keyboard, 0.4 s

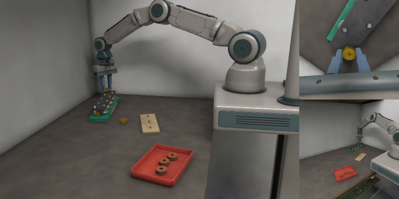R -231 378 1384, 0 100 1, -80 1 -60, 26. Base. Camera 1252, -1 31 95, 100 3 0

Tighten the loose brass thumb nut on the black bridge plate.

> e48 x26
